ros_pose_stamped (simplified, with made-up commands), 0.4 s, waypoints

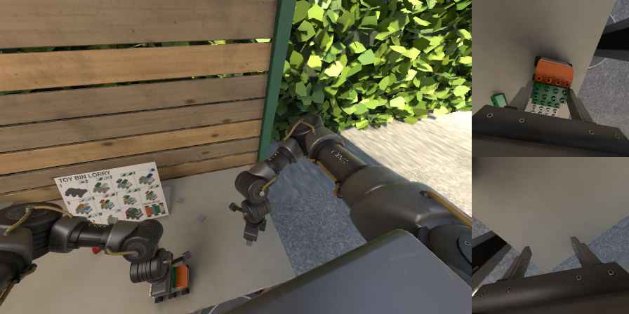R 339 -169 151, 0 0 -100, 82 -58 0, 78. L 305 160 97, 0 0 -100, -99 11 0, 63. Base. Camera 128 -27 816, 68 -24 -70, -33 -94 0
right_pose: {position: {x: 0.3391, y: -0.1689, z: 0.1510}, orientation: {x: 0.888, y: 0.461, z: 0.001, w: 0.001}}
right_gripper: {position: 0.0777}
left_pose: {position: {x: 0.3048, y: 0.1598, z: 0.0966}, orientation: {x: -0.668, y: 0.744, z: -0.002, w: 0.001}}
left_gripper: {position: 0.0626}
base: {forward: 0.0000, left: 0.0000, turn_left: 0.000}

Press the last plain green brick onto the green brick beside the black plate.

right_pose: {position: {x: 0.3391, y: -0.1690, z: 0.1509}, orientation: {x: 0.888, y: 0.461, z: 0.001, w: 0.001}}
left_pose: {position: {x: 0.3038, y: 0.1592, z: 0.0861}, orientation: {x: -0.668, y: 0.745, z: -0.002, w: 0.001}}
left_gripper: {position: 0.0514}
